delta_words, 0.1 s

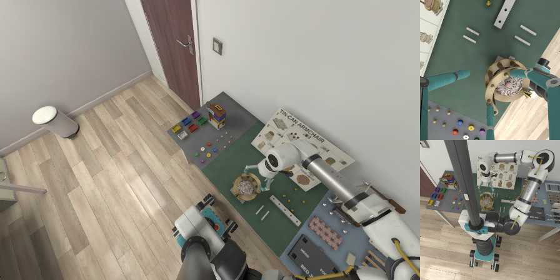R 240 773 177, 0 100 0, -77 0 -63, 88, tips 0 -50 200, 43 26 201, -44 26 201. Base. Camera 1773, 0 89 45, 100 0 0

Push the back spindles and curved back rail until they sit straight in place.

R up 12 away 1 ccw 6 open 2t500498500i502500500m499500500 B500500500
